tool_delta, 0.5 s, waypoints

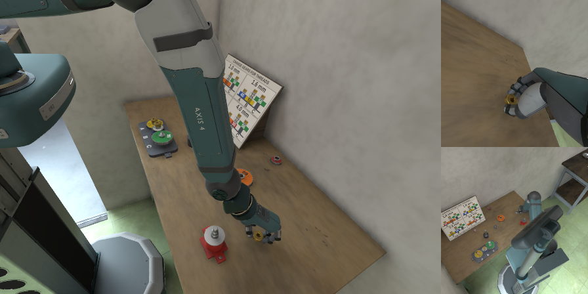R 147 534 278, 1 100 0, 98 -1 -19, 21, tips 15 27 124, 24 63 125, 7 64 125. Base. Camera 571, 5 64 77, 100 -8 0

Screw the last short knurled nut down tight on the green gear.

R572411470501500483485t501513497i499492498m499494498 B500500500
